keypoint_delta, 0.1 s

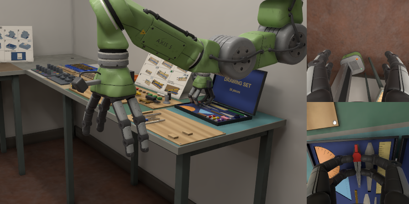R 240 487 1739, -4 100 5, 87 0 50, 14, tips 19 -16 130, 18 14 130, -18 13 130, -18 -12 130. L -74 277 728, 0 100 0, -68 0 73, 126, tips 18 74 147, 18 -74 147, -18 -74 147, -18 74 147. Base. Camera 495, 1 26 96, 100 -3 0

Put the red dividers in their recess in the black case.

R501502498513501510488501495t500502499i500496498m500496498r500504498 L500500500500500499500501499 B500500500
